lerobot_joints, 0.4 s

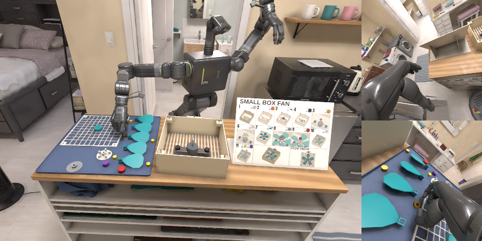R joints 101 122 -96 111 77 -56 17, 272 -609 33, 0 0 -100, 91 -41 0, 18, tips 17 23 107, 17 70 108, 6 44 75, -10 40 66, -22 39 60. L joints 17 136 47 104 133 -92 43, 262 239 442, 0 0 -100, -100 0 0, 96, tips 15 12 123, 21 -106 124, 4 -106 125, -13 -107 122, -28 -104 102. Torso joints 272. Base. Camera 1128 -680 640, -76 35 -55, 40 92 3
{"right_j1.pos": 101.1, "right_j2.pos": 121.8, "right_j3.pos": -96.1, "right_j4.pos": 111.3, "right_j5.pos": 76.8, "right_j6.pos": -56.3, "right_j7.pos": 16.7, "right_grip.pos": 19, "right_thumb_x.pos": 16.6, "right_thumb_y.pos": 23.5, "right_thumb_z.pos": 106.8, "right_index_x.pos": 17.0, "right_index_y.pos": 70.2, "right_index_z.pos": 107.8, "right_middle_x.pos": 6.1, "right_middle_y.pos": 43.6, "right_middle_z.pos": 74.6, "right_ring_x.pos": -10.0, "right_ring_y.pos": 40.2, "right_ring_z.pos": 66.1, "right_little_x.pos": -21.7, "right_little_y.pos": 38.8, "right_little_z.pos": 59.9, "left_j1.pos": 17.1, "left_j2.pos": 135.6, "left_j3.pos": 47.0, "left_j4.pos": 104.3, "left_j5.pos": 133.2, "left_j6.pos": -91.9, "left_j7.pos": 42.6, "left_grip.pos": 100, "left_thumb_x.pos": 15.0, "left_thumb_y.pos": 12.0, "left_thumb_z.pos": 123.1, "left_index_x.pos": 21.1, "left_index_y.pos": -105.7, "left_index_z.pos": 124.2, "left_middle_x.pos": 4.0, "left_middle_y.pos": -106.2, "left_middle_z.pos": 125.3, "left_ring_x.pos": -12.6, "left_ring_y.pos": -106.9, "left_ring_z.pos": 121.5, "left_little_x.pos": -28.2, "left_little_y.pos": -104.4, "left_little_z.pos": 102.2, "t1.pos": 271.7, "forward.pos": 0.0, "left.pos": 0.0, "turn_left.pos": 0.0}

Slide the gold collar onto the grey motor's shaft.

{"right_j1.pos": 101.1, "right_j2.pos": 121.5, "right_j3.pos": -96.3, "right_j4.pos": 111.2, "right_j5.pos": 76.5, "right_j6.pos": -56.1, "right_j7.pos": 17.0, "right_grip.pos": 19, "right_thumb_x.pos": 16.6, "right_thumb_y.pos": 23.3, "right_thumb_z.pos": 106.9, "right_index_x.pos": 16.3, "right_index_y.pos": 70.8, "right_index_z.pos": 107.6, "right_middle_x.pos": 5.9, "right_middle_y.pos": 42.9, "right_middle_z.pos": 74.3, "right_ring_x.pos": -10.0, "right_ring_y.pos": 40.2, "right_ring_z.pos": 65.4, "right_little_x.pos": -21.5, "right_little_y.pos": 38.8, "right_little_z.pos": 60.0, "left_j1.pos": 17.1, "left_j2.pos": 135.6, "left_j3.pos": 47.0, "left_j4.pos": 104.4, "left_j5.pos": 133.2, "left_j6.pos": -91.9, "left_j7.pos": 42.6, "left_grip.pos": 100, "left_thumb_x.pos": 15.0, "left_thumb_y.pos": 12.0, "left_thumb_z.pos": 123.1, "left_index_x.pos": 21.1, "left_index_y.pos": -105.7, "left_index_z.pos": 124.2, "left_middle_x.pos": 4.0, "left_middle_y.pos": -106.2, "left_middle_z.pos": 125.3, "left_ring_x.pos": -12.6, "left_ring_y.pos": -106.9, "left_ring_z.pos": 121.5, "left_little_x.pos": -28.2, "left_little_y.pos": -104.4, "left_little_z.pos": 102.2, "t1.pos": 271.7, "forward.pos": 0.0, "left.pos": 0.0, "turn_left.pos": 0.0}
